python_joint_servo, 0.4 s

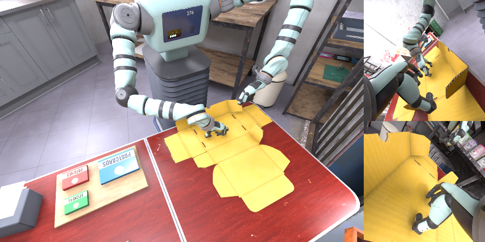R joints 51 30 -50 84 84 -65 -12, 504 -26 1, 0 0 -100, 25 97 1, 29, tips 13 11 91, 13 69 91, 5 37 63. L joints 113 58 -139 109 52 22 20, 464 133 100, 6 -20 -98, -22 95 -20, 28, tips 12 -11 91, 13 -68 91, 5 -37 63. Torso joints 186. Base. Camera 875 -333 636, -62 24 -75, 41 91 -5
right.servo_j([0.893, 0.522, -0.864, 1.459, 1.462, -1.134, -0.217])
right.gripper.move(0.029)
right.move_thumb(0.013, 0.011, 0.091)
right.move_index(0.013, 0.069, 0.091)
right.move_middle(0.005, 0.037, 0.063)
left.servo_j([1.966, 1.014, -2.432, 1.896, 0.910, 0.385, 0.348])
left.gripper.move(0.028)
left.move_thumb(0.012, -0.011, 0.091)
left.move_index(0.013, -0.068, 0.091)
left.move_middle(0.005, -0.037, 0.063)
torso.move(0.186)
base.move(0.000, 0.000, 0.000)

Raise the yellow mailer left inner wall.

right.servo_j([0.885, 0.508, -0.869, 1.428, 1.457, -1.120, -0.245])
right.gripper.move(0.033)
right.move_thumb(0.012, 0.009, 0.092)
right.move_index(0.013, 0.074, 0.093)
left.servo_j([1.955, 1.054, -2.543, 1.701, 0.390, 0.627, 0.620])
left.move_thumb(0.013, -0.011, 0.091)
left.move_index(0.013, -0.068, 0.092)
